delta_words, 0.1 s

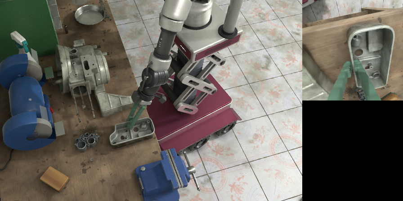R -46 1210 708, -35 91 -22, 32 -10 -94, 2. Camera 1244, 3 83 56, 100 -3 0

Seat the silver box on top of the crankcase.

R left 1 up 35 away 1 tipnear 1 cw 2 close 2
